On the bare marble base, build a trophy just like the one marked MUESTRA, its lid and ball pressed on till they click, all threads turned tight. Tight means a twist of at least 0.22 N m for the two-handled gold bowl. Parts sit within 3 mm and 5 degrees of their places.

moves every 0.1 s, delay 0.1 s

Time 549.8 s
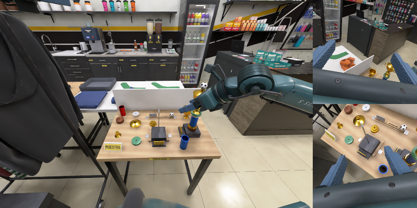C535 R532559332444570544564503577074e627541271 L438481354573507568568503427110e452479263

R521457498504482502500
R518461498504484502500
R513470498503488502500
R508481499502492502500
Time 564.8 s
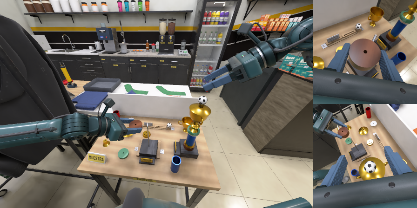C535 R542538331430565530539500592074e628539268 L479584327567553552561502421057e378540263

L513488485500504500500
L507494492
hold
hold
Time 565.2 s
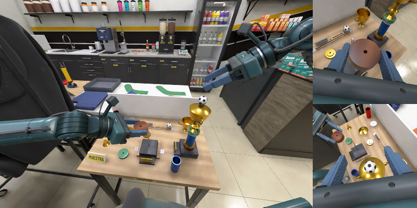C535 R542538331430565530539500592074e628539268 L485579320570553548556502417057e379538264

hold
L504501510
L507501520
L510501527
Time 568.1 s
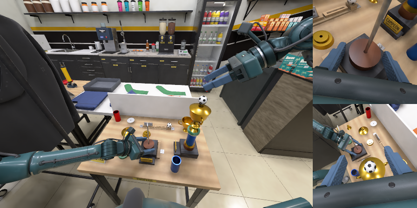C535 R542538331430565530539500592074e628539268 L490627332570553548556502417073e392570271

L486487492
L478481494500499500497
L473480501499499500500
L473487518498498502494
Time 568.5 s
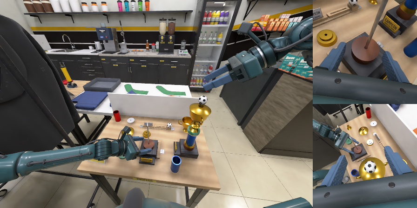C535 R542538331430565530539500592074e628539269 L485622330569553548556502417070e387566268

L477495536497497503486
L488504546497494504500
L497509549497491504495e528486529
L508517540497490504500e528508523
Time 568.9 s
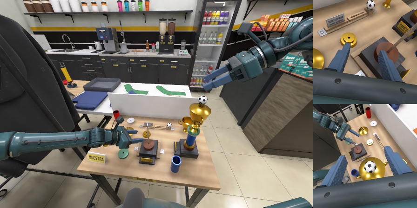C535 R542538331430565530539500592074e628539268 L476619342565557550560501420056e389550275

L514518531498491503500
L514519519499494502500
L509515511
L504509504
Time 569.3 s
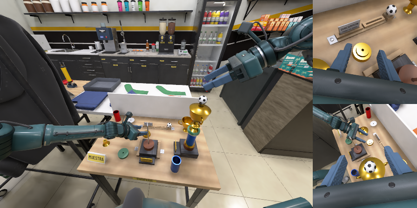C535 R542538331430565530539500592074e628539269 L480626357556561555569501428051e401556284

hold
L500501500
hold
L501501500
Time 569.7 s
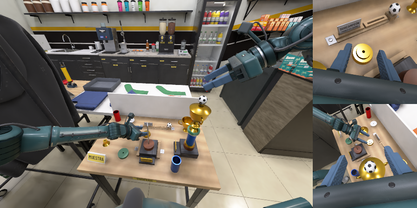C535 R542538331430565530539500592074e628539269 L481628357556561555569501428051e401557284

L503505502
L505509504
L505511504
L504510504
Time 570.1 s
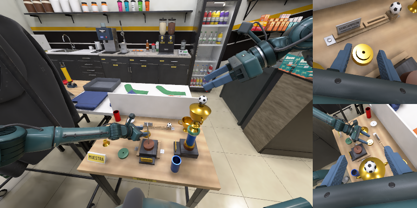C535 R542538331430565530539500592074e628539269 L482630358556561555569501428051e403558285

L504509504
L504507503
L502504502
L501502501
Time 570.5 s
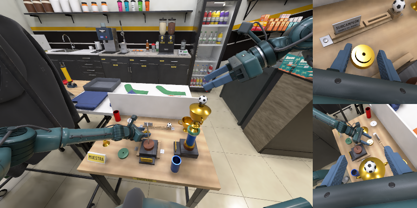C535 R542538331430565530539500592074e628539269 L484634360556561555569502428051e407561286

hold
L500500500500500500472
hold
hold
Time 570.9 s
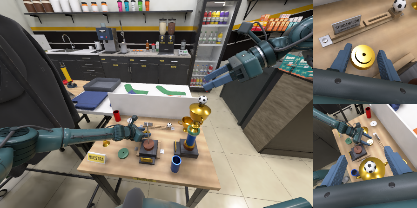C535 R542538331430565530539500592074e628539269 L484634360556561555569501428048e407561286

hold
hold
hold
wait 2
L499490499
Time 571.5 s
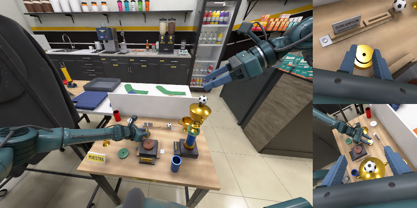C535 R542538331430565530539500592074e628539269 L484634360556561555569501428031e407561286

L499480497
L497470491
L494465484500501500500
L492461477500502500500e474473487
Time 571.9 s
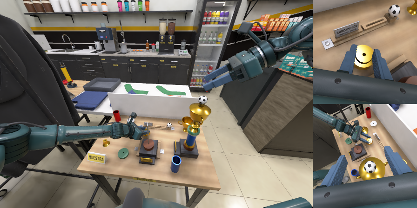C535 R542538331430565530539500592074e628539269 L483627358556561556570502428031e403557285

L491460472499503500500e473471484
L493459472499505500500
L495458473500506500500
L496456473500505500500
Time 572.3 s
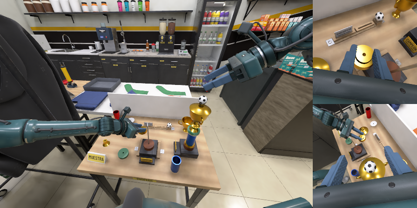C535 R542538331430565530539500592074e628539269 L480608346559561553566502425031e391540278

L497457472
L498457472499499500500
L499459472500497500500
L503462473500496500500
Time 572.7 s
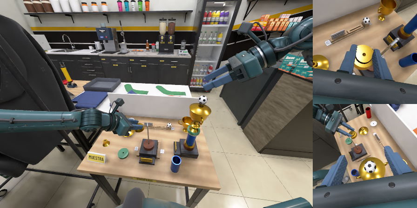C535 R542538331430565530539500592074e628539269 L478589335559561552565501424031e385528270

L507468476500496500500
L510477482500496500500
L509486489
L506493495500499499500
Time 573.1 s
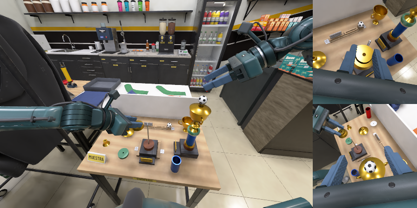C535 R542538331430565530539500592074e628539269 L481577326556561556569502428031e384525267

hold
hold
hold
L508501507
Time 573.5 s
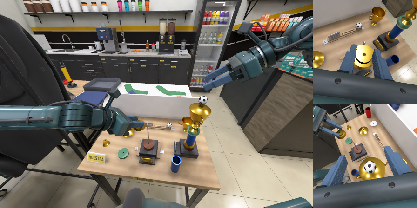C535 R542538331430565530539500592074e628539269 L482576325557561556570501428031e384525267

L515501514
L519502517
L517503516
L510504510500500500500
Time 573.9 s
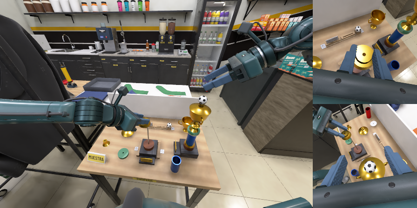C535 R542538331430565530539500592074e627539269 L488577330557561556570501428031e389525273

L504506504
L500507501
L500508500
L500513500
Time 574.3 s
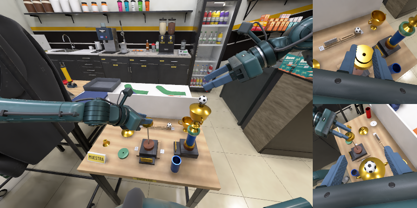C535 R542538331430565530539500592074e628539269 L490580332557561556570501428031e392527276

L500521500
L500531500
L500538500
L500542500
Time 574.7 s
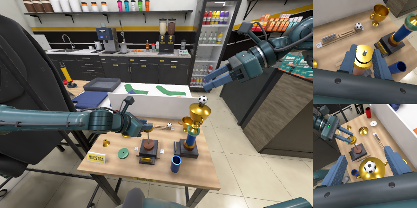C535 R542538331430565530539500592074e628539269 L490590332557561555569501428031e392533278

L500542500
L500541499
L499540499
L499534500
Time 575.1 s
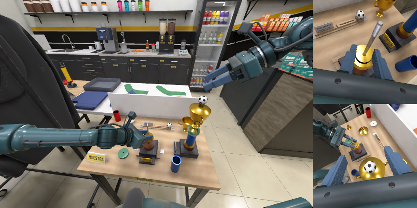C535 R542538331430565530539500592074e628539269 L490608332557561555569501428031e393548279

L500526500
L500517500
L500511500500500500517
L500506500
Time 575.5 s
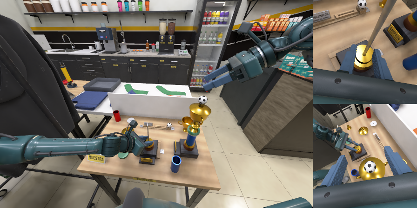C535 R542538331430565530539500592074e628539269 L490618332557561555569501428032e394557278

hold
hold
hold
hold
L494493495
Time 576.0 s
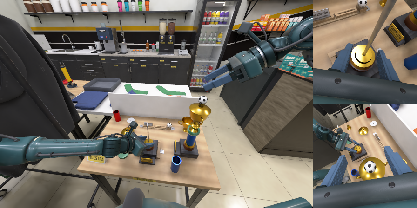C535 R542538331430565530539500592074e628539269 L490619332557561555569501428048e394558278

L490485488
L491481480500498500500
L499483473500498500506
L516491469
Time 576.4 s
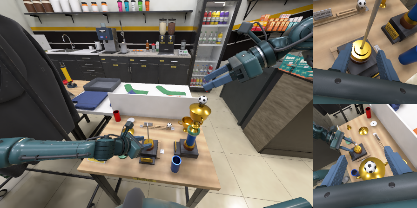C535 R542538331430565530539500592074e628539269 L487613326556561556571501429050e390555275

L532500468500502500506e516520509
L543506470500507500500e526520517
L547508473500511500504e530517519
L545508475500508500500
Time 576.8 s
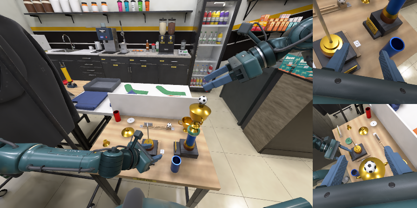C535 R542538331430565530539500592074e628539268 L503614312560561552564501424064e398563280

L539506476
L529504481
L519503488500499500500
L509502494
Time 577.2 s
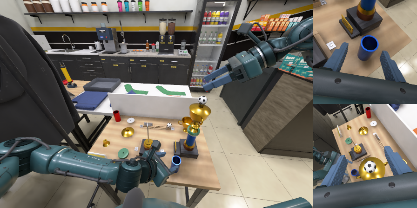C535 R542538331430565530539500592074e628539268 L516616305561561550563501422064e408569284

L503500498500500500503
L500500499
hold
hold
hold
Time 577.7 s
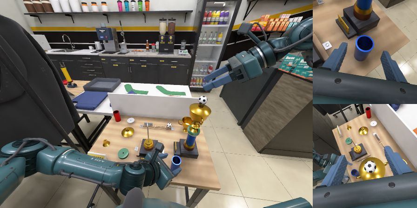C535 R542538331430565530539500592074e628539268 L517616304561561551563501422067e410571284

L505510504
L510519508
L511523510
L510520509
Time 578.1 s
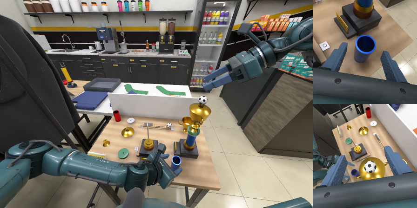C535 R542538331430565530539500592074e628539268 L520621306561561550563501422067e413573284

L508516507
L507512505
L504507503
hold
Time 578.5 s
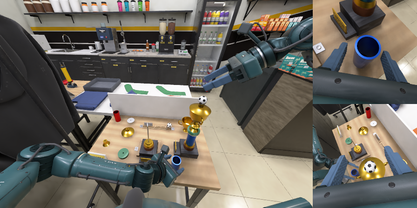C535 R542538331430565530539500592074e628539268 L523628309561561550563501422067e417577284

hold
L499500500500500500463
hold
L500500500
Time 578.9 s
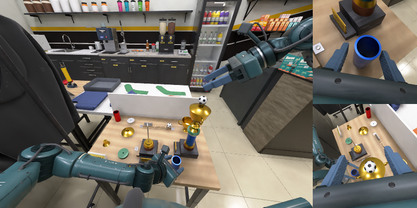C535 R542538331430565530539500592074e628539268 L523628309561561550563501422058e417577284

hold
hold
hold
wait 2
L499489500
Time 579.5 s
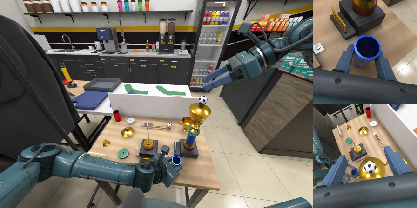C535 R542538331430565530539500592074e628539268 L523628309561561550563501422041e417577284

L497477501
L491466504500501500500
L484461506500502500500
L478457508500502500500
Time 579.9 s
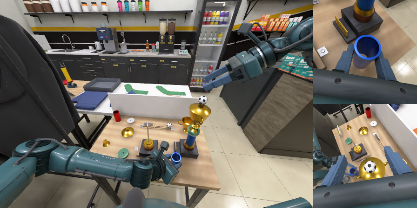C535 R542538331430565530539500592074e628539268 L521620309561561550563501422041e415571286

L474456509500503500500
L472454510500503500500
L470454511500503500500e470452488
Re500502501 L471455511e471454484
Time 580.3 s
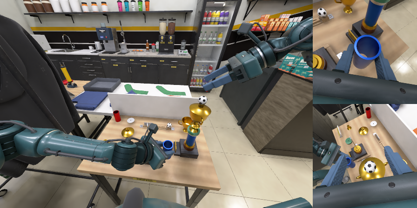C535 R542538331430565530539500592074e628539268 L511601313563561548560501420041e403553286

L472455511e476454481
L473455512e478454478
L472457514500498500500e481459476
L470466519499494500500
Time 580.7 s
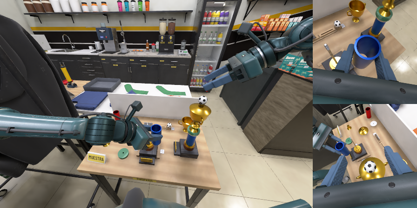C535 R542538331430565530539500592074e628539269 L499581317564561547558501419041e392533278

L469476522499491500500
L475487520500491500500
L483494515500492500500
L491498508500495500500
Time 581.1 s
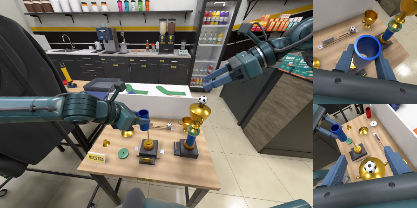C535 R542538331430565530539500592074e628539269 L487571325559561553566501425041e386524270

hold
hold
hold
L508503506
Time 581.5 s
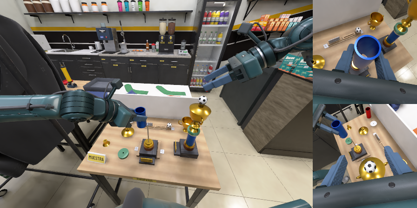C535 R542538331430565530539500592074e628539269 L485570327557561555570501428041e385525269

L514507513
L514518513
L510530509
L505539504
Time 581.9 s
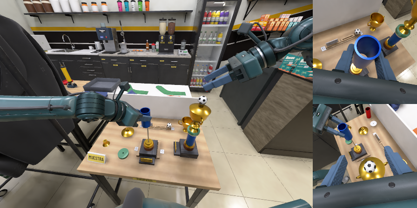C535 R542538331430565530539500592074e627539269 L489575331557561555569501428041e389527274

L501542502
L500543500
L499543499
L499541499
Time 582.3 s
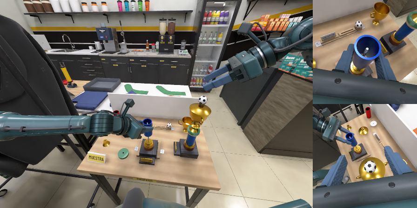C535 R542538331430565530539500592074e628539269 L490593332557561555569501428041e391539277

L500535500
L500526500
L500517500
L500511500
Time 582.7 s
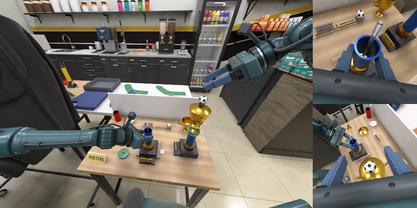C535 R542538331430565530539500592074e628539269 L490607332557561555569501428041e392550278

L500509500500500500516
hold
hold
L500500500
